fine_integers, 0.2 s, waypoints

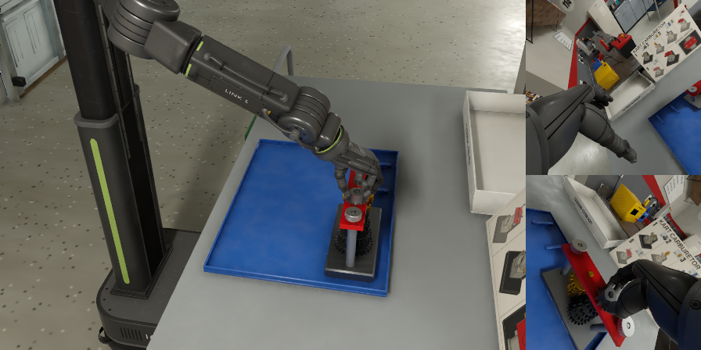R 596 -444 154, 0 0 -100, 92 39 0, 18, tips 12 24 104, 20 55 105, 5 55 105, -8 36 47, -18 35 43. L 501 -102 486, 0 0 -100, -100 0 0, 81, tips 13 10 103, 18 -89 104, 3 -90 105, -11 -90 102, -24 -88 86. Base. Camera 644 -1302 797, -20 79 -58, 98 22 -4
59558,-44400,15445,17293,26180,20,1828,1235,2438,10384,2035,5505,10502,487,5547,10474,-818,3601,4714,-1845,3529,4316,50060,-10215,48566,22208,-22215,-51,8060,1267,1033,10331,1773,-8903,10426,334,-8952,10525,-1053,-9011,10210,-2366,-8788,8574,0,0,0

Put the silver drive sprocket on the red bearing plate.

59492,-44442,15482,17293,26176,10,335,1338,3386,10136,1926,4922,10349,482,5032,10313,-824,3615,4692,-1798,3445,4379,50045,-10187,48581,22204,-22209,-45,8060,1267,1033,10331,1773,-8903,10426,334,-8952,10525,-1053,-9011,10210,-2366,-8788,8574,0,-1,-3
